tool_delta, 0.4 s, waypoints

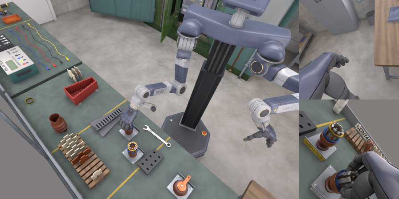R -69 957 555, -13 99 3, -54 -4 -84, 39, tips 13 16 124, 20 69 124, 4 71 125, -12 65 122, -28 67 109. L 586 801 391, -9 99 -8, -98 -7 18, 96, tips 15 12 123, 21 -106 124, 4 -106 125, -13 -107 122, -28 -104 102. Base. Camera 1051, 5 78 62, 100 -6 0

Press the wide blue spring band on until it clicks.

R494499471505500499505t500497500i500503500m500503501r500503500l500503500 L504503502500500500500 B500500500
